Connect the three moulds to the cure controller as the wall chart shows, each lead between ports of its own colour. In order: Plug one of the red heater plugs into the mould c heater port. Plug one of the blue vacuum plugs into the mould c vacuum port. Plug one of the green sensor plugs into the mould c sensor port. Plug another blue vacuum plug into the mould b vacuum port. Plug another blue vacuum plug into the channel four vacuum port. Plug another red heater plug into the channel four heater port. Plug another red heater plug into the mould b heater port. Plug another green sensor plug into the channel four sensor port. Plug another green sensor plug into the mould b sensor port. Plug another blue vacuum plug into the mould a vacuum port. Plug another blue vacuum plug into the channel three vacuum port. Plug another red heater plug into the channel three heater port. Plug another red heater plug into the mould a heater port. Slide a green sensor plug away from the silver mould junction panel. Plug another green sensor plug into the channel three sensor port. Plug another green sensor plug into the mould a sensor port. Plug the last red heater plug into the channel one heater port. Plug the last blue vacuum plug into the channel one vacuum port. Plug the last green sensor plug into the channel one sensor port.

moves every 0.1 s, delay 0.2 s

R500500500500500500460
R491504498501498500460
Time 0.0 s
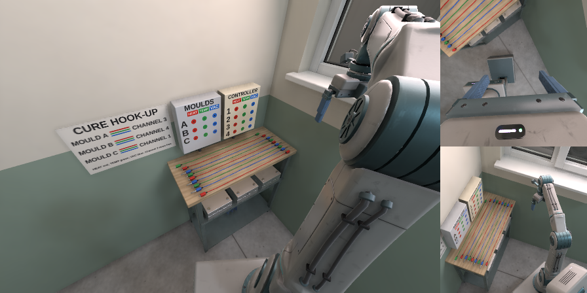C540 R590566363501600501600499505110e547524287

R476511495502495500460
R458517491503492500460
R446522489503489501460
R440525489504488501486
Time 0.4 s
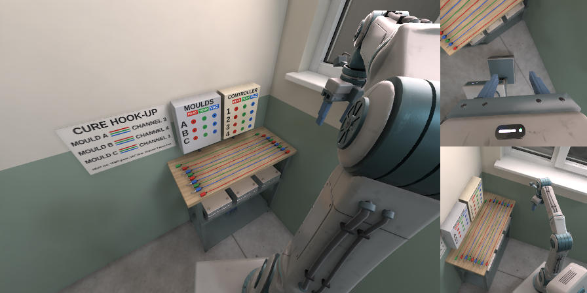C540 R581570361500600503599499511038e542522281

R438526488504487501500
R437526487504487501500
R437527487504487502500
R437527488504487502500
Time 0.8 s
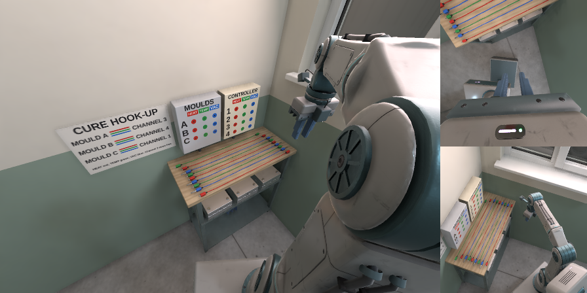C540 R559579357499600508596499527024e534521271

R437527488504485502500
R437527488505482503500
R437527487506479505500
R438527487507475506500e496503483
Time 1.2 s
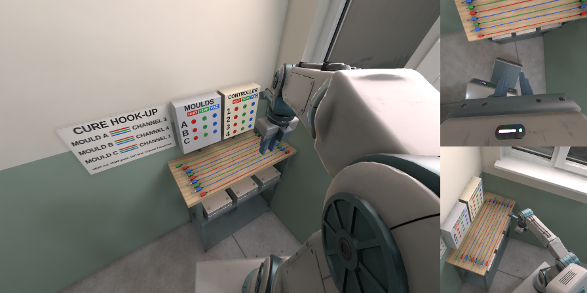C540 R534590352495599513589499545024e527522259

R440526488507472507500
R441525489507470508500
R442524489506469509500
R442525489505469510500
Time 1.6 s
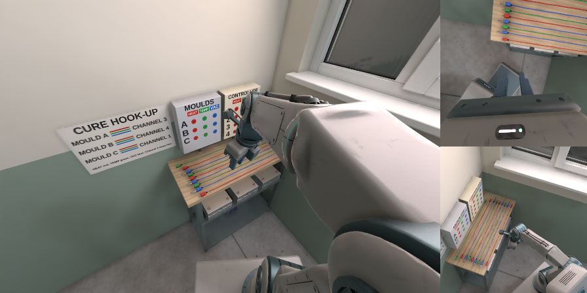C540 R506603347479596518564499577024e527523252

R441525490504470510500
R442524490503471511500
R445523490502472510500
R452520491501475509500
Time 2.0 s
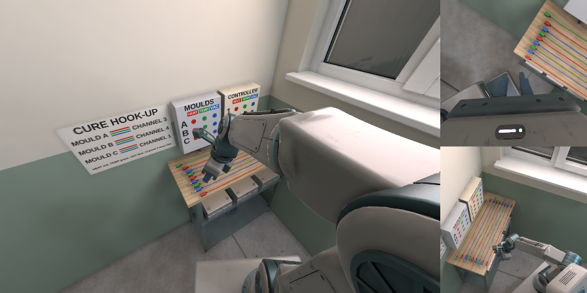C540 R485612343463592512532500595024e530522257

R461516494501479508500
R475510496501487506500
R488504499500494503500
hold
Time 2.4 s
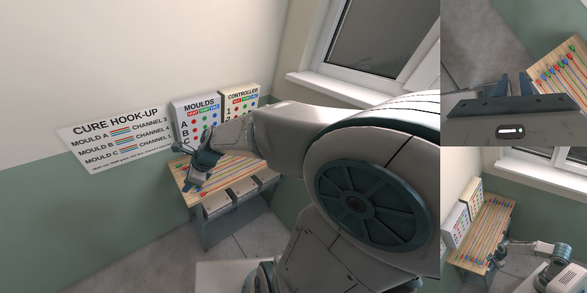C540 R467620339451587500500500600024e530521272

hold
hold
B500500499
B500500494
B500500483
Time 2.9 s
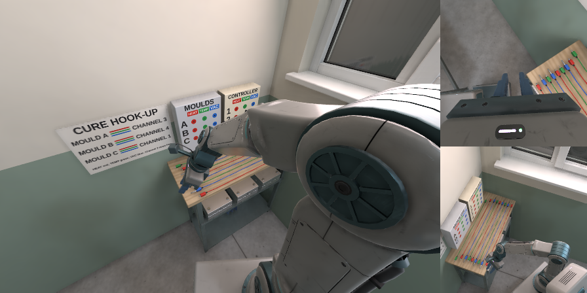C540 R465620339450587498497500600024e530521275

B500500470
R501500500 B500500458
B500500448
R501500501 B500500439
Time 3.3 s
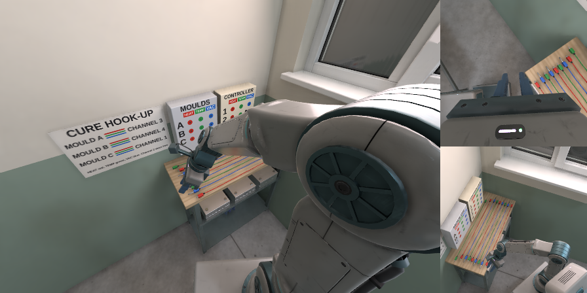C540 R465620339450587498497500600024e530521276

R501500501 B500500431
B500500425
B500500420
B500500416
